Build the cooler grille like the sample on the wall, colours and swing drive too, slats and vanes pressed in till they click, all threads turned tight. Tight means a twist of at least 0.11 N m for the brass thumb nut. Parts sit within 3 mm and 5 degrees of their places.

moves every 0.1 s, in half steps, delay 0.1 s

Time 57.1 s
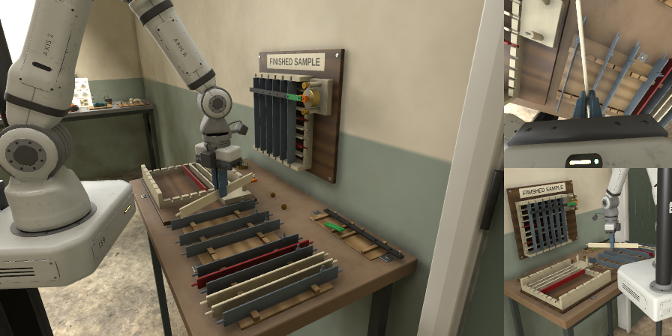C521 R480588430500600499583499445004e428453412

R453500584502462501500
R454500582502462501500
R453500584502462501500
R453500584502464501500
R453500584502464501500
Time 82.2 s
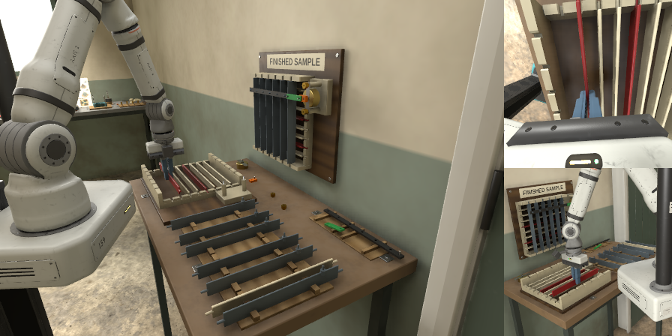C521 R428602493500600500588500548004e411462451

R501506498
R501512498
R500516500
R500516500
R500514500
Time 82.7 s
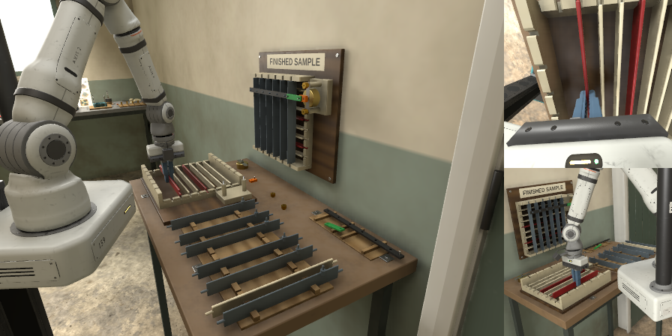C521 R428606493500600500588500548004e412463453

R500514500
R500516500
R502514501
R500512500
R500512500
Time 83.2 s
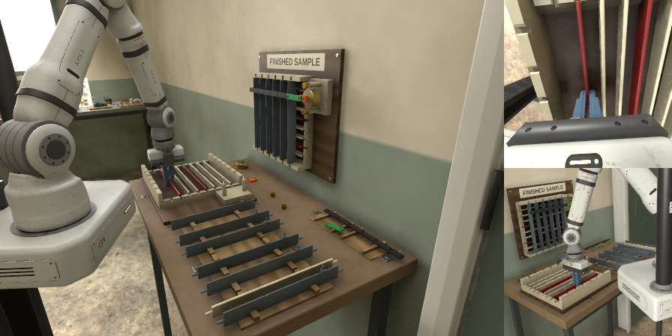C521 R428608493500600500588500548004e413465455

hold
hold
R500508500
R500504500
R500500500
R500498500
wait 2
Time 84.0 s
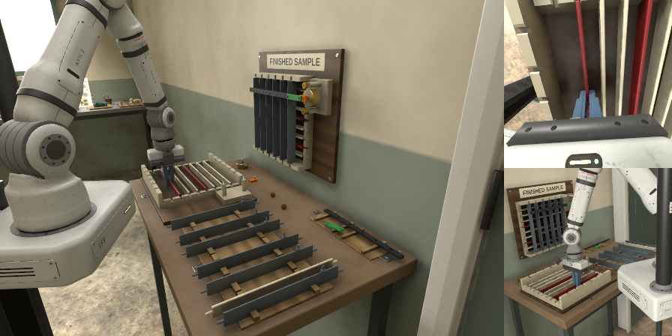C521 R428608493500600500588500548004e413465455

R500498500500500500511
hold
hold
hold
R500492500
R500480500
